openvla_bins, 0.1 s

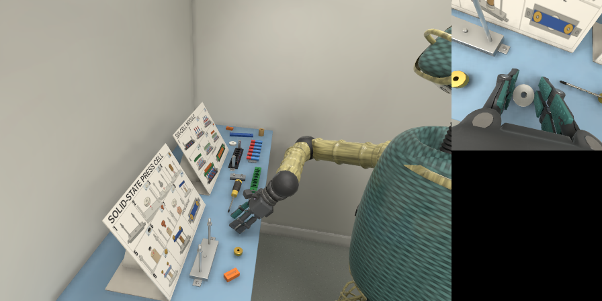R 45 256 1021, -65 64 42, 12 -46 88, 41. Base. Camera 737, 3 -88 -47

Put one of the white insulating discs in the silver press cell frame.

128 127 127 128 128 128 81 128 128 128
